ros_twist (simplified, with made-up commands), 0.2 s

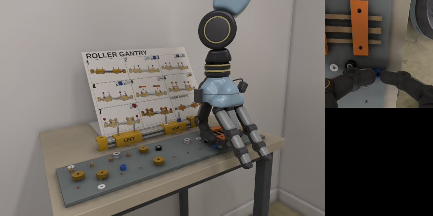R 588 -307 23, -1 0 -100, -63 78 1, 6, tips 0 -17 158, 30 120 161, 0 12 160, -30 122 159. Camera 618 261 272, 18 -95 -26, -98 -17 -5

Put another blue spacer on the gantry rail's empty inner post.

twist: {linear: {x: 0.088, y: -0.021, z: 0.099}, angular: {x: 0.02, y: -0.01, z: -0.06}}
gripper: {position: 0.000}
thumb: {thumb_x: 0.000, thumb_y: 0.009, thumb_z: -0.001}
index: {index_x: 0.000, index_y: -0.013, index_z: 0.013}
middle: {middle_x: 0.000, middle_y: -0.007, middle_z: 0.000}
ring: {ring_x: 0.000, ring_y: -0.023, ring_z: 0.016}
